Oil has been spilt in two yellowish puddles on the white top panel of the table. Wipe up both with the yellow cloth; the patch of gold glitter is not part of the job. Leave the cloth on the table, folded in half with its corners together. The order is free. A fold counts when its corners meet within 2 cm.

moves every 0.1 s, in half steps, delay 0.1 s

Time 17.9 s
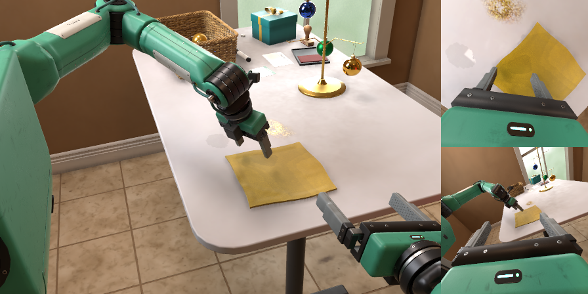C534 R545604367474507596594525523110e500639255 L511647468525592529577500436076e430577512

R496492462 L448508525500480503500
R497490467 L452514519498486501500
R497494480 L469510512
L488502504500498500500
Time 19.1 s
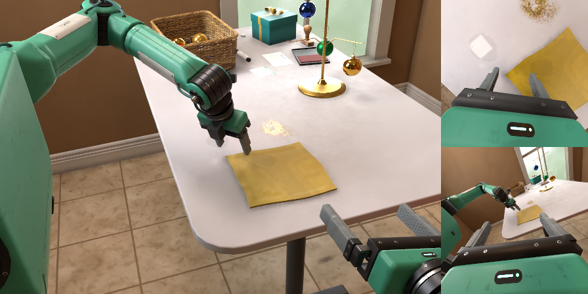C534 R544602359474507596594525524110e497637248 L500649473519593531585500447068e420579515

L497504500500496500471
L496512501502492499500
L497516502502490499500
L496518501502492499500
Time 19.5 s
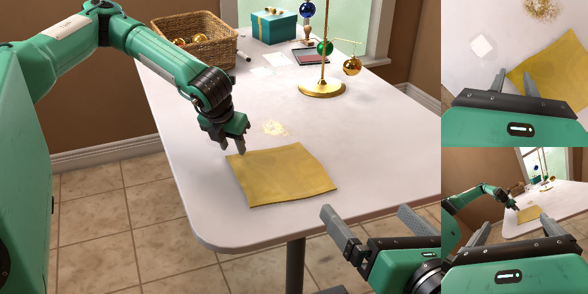C534 R544602359474507596594525524110e497637248 L500651474519593533587500450039e421579515

L496516501
L497514500500498500500
L499510498
L499508498
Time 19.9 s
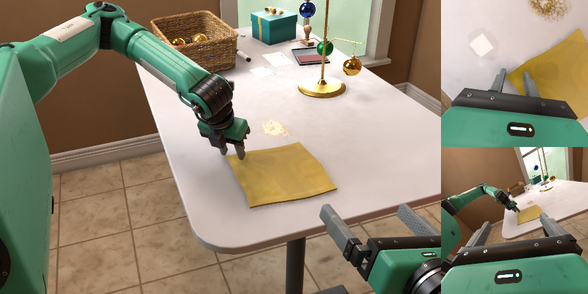C534 R544602359474507596594525524110e497637248 L499655474518593534588500453039e422581515

hold
hold
hold
R497498500 L498504501
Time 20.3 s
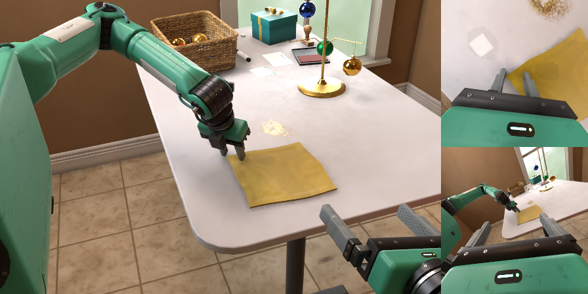C534 R544602359474507596594525524110e497637248 L500655474518592534588500453039e422582514

hold
hold
hold
L502504499500500500490
